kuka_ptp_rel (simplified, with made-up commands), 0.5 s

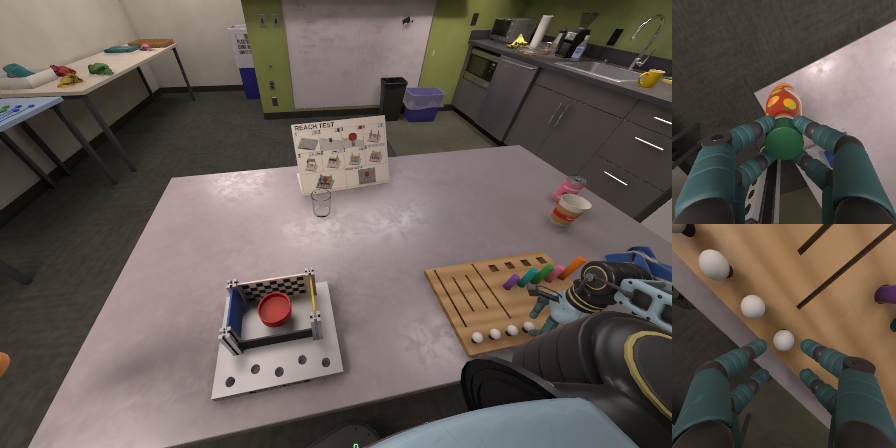R joints 96 132 -123 98 -99 62 -156, 122 -616 813, 0 0 -100, 57 -82 0, 34, tips 19 -25 131, 19 25 131, -19 25 131, -19 -25 131. L joints 113 65 -93 71 -87 109 -36, 491 470 1146, 0 0 -100, 74 -67 0, 16, tips 19 16 130, 19 -16 130, -19 -13 130, -19 12 130. Torso joints 723. Base. Camera 126 -35 1426, 64 -31 -70, -43 -90 0

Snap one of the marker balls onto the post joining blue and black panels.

R: PTP_REL {A1 0.45, A2 -1.12, A3 -1.75, A4 -1.23, A5 0.16, A6 -1.24, A7 0.54}
R: GRIP(33.5)
L: GRIP(0.4)
L: SET_middle({middle_x 1.0, middle_y 0.0, middle_z 0.0})
